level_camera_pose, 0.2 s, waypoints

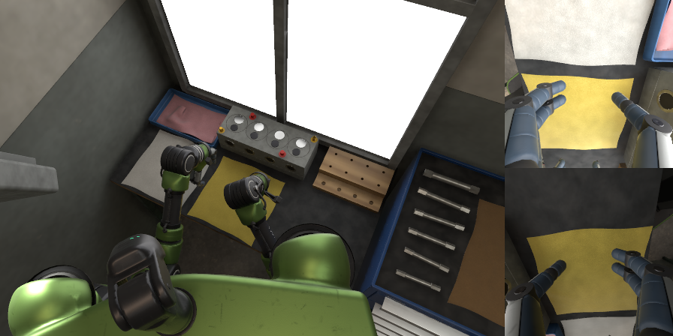R -64 1177 451, 0 100 0, -47 0 -88, 67, tips 0 -42 146, 12 41 147, -12 41 147. L -240 1164 560, 0 100 4, 50 -4 86, 67, tips 0 43 146, 12 -41 146, -12 -41 146. Base. Camera 1247, -6 90 44, 100 7 0
R484794363500600500453500412067t500500500i500500500m500500500 L440791390500600504550496586067t500500500i500500500m500500500 B500500500

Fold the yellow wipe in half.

R484797363500600501454501411067i500501500 L445796385500600501550499586067 B499500500
